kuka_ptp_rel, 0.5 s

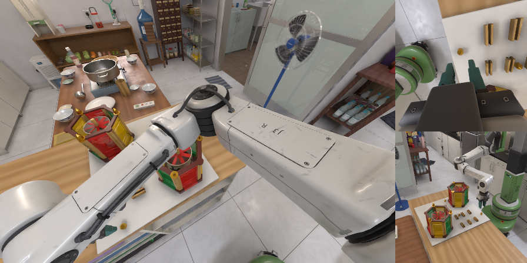R joints 2 77 -100 113 75 -86 21, 659 366 944, 0 -1 -100, 100 2 0, 30. Torso joints 490. Base. Camera 508 158 1405, 54 -31 -78, -49 -87 0

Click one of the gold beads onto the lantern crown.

PTP_REL {A1 -0.08, A2 -1.41, A3 -1.26, A4 -0.92, A5 -1.89, A6 0.98, A7 -0.33}
